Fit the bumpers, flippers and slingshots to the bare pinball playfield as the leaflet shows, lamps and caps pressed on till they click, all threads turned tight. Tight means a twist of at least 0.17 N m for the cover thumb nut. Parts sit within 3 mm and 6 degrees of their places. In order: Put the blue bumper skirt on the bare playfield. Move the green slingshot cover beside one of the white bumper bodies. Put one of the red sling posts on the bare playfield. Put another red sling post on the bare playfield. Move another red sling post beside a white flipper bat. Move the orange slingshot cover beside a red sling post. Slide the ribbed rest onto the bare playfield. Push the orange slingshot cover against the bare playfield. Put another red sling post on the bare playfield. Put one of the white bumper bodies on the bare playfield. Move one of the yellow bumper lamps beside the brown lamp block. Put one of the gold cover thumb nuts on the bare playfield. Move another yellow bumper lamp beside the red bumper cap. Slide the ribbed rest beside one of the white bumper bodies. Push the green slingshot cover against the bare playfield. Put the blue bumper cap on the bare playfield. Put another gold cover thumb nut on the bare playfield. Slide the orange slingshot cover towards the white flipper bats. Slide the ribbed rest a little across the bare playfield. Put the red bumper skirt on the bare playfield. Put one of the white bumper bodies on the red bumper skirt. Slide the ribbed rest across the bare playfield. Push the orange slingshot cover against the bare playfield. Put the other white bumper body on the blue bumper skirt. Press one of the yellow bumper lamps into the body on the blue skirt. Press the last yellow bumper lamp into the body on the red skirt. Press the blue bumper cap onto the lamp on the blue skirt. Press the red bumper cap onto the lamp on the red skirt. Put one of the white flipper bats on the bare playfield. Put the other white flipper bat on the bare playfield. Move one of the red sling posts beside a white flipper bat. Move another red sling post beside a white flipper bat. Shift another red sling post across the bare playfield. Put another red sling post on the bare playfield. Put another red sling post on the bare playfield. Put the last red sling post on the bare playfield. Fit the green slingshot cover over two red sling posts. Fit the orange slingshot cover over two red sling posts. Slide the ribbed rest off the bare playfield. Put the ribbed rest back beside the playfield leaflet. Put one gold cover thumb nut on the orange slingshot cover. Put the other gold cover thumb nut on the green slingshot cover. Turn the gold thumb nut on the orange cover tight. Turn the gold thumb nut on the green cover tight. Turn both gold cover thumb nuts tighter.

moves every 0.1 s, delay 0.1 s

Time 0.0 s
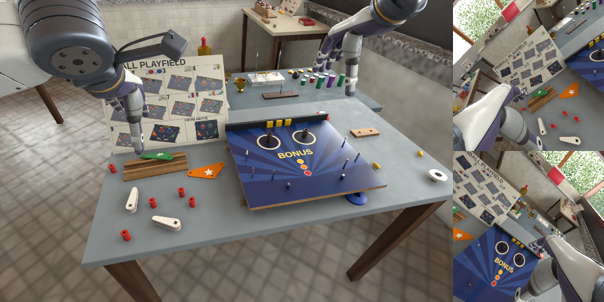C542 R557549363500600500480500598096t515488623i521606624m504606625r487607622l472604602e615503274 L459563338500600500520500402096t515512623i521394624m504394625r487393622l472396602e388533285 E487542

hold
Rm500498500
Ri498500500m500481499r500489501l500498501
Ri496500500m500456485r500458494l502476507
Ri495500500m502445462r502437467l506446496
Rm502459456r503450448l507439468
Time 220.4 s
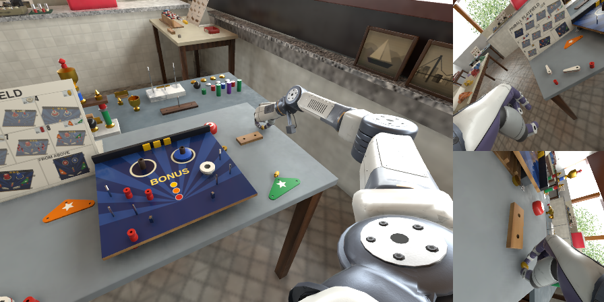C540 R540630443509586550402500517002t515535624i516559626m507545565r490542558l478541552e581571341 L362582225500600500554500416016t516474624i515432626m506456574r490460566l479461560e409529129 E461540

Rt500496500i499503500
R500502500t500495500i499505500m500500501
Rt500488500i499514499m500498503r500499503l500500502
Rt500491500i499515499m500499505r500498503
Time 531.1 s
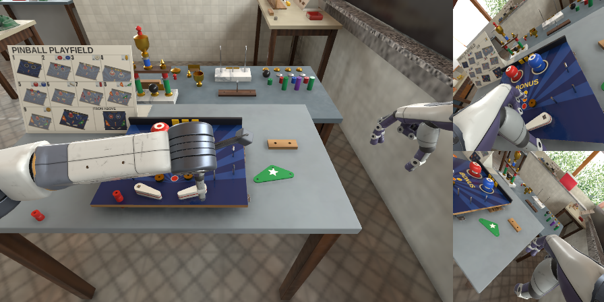C544 R589581334500600500470500595067t515505625i524588626m506588625r490540566l479539560e635532237 L481607338500600501540501408070t515512623i515399625m506456575r490460566l479461559e408564300 E487544

L499494500t500483501i500511500e498492500
L498488500t500484501e498479501
L488481499500501500500t500487500i500507499e487474496
L475477497500502500500t500486500i500509499
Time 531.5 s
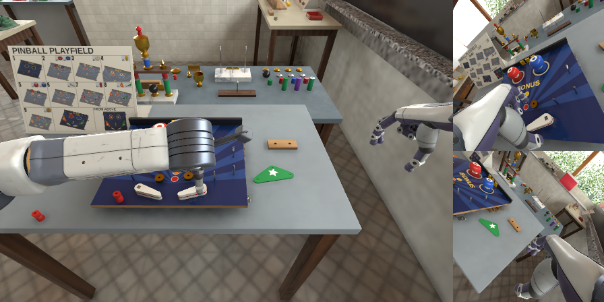C544 R589582333500600500470500595067t515505625i524588626m506588625r490540566l479539560e635532237 L479603338500600502539501408047t515495624i515410625m506456575r490460566l479461559e407558300 E487544

L460481496500504500500t500486500i500512500
L451491495499505500500t500487500i500512500
L446498494499505500500t500490500i500512500
L446500494499505500500t500492500i500511500e453499459
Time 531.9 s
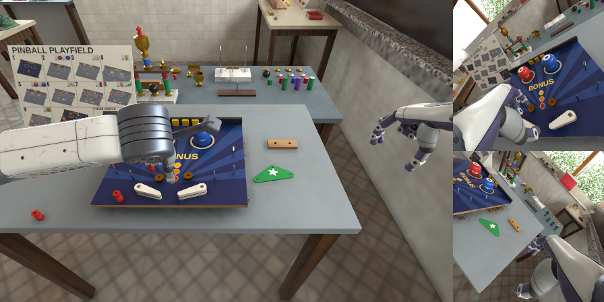C544 R589582333500600500470500595067t515505625i524588626m506588625r490540566l479539560e635532237 L462598337501600501534501406024t515480624i515424625m506456574r490460566l479461559e390556290 E487544

L446500494500505500500t500499500i500504500m500500499
L446500494499505500500i500502500m500500499
L448503494499505500500t500499500i500503500
L452506495499505500500t501491498i501510498m500500498r500500498l500500499
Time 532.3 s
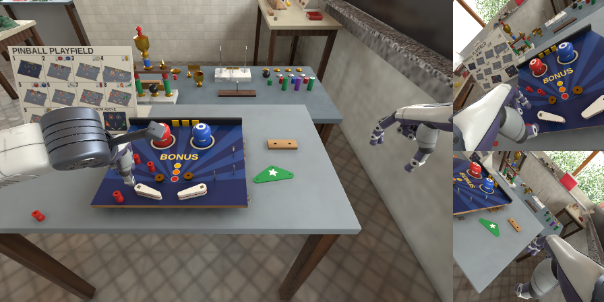C544 R589582334500600500470500595067t515505625i524588626m506588625r490540566l479539560e635532237 L441598335501600500527500404020t515478624i515430626m506456574r490460566l479461559e373557272 E487544

L467511496t500499500i500501500m500500501r499500500l500500501
L484514498t500494499i500506499m501500500r500500499l500500499
L497512500t500502501i499499501m500500502r500500501l500500501
Li499498501
